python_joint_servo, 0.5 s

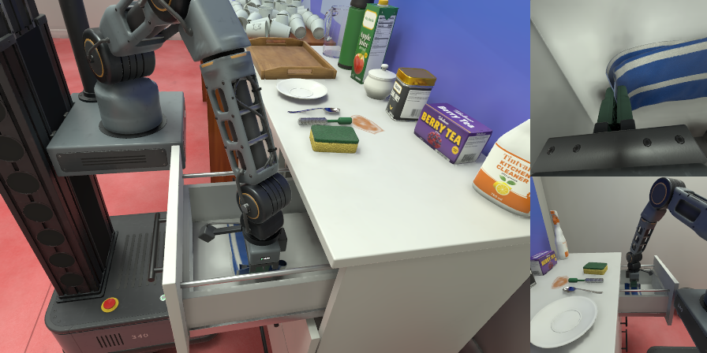R joints 55 52 102 0 26 -54, 318 -366 623, 0 0 -100, 1 100 0, 3. Torso joints 369. Camera 219 -758 1158, 19 78 -60, 98 -19 7
arm.servo_j([0.957, 0.905, 1.786, 0.003, 0.448, -0.951])
arm.gripper.move(0.003)
torso.move(0.369)

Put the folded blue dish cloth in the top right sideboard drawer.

arm.servo_j([0.972, 0.973, 1.717, 0.001, 0.445, -0.965])
arm.gripper.move(0.000)
